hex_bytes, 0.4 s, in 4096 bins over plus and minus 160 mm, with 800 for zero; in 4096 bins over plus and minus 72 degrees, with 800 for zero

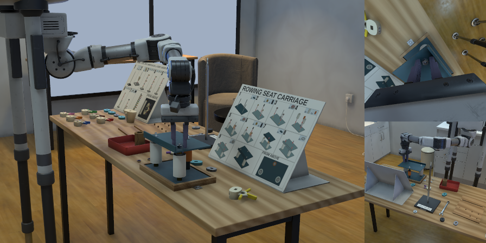R -8 404 1446, 0 100 1, -100 0 -8, 22. Base. Camera 539, 0 23 97, 100 0 0

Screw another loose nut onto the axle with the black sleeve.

62E88C6867FB80369DCC0800800800
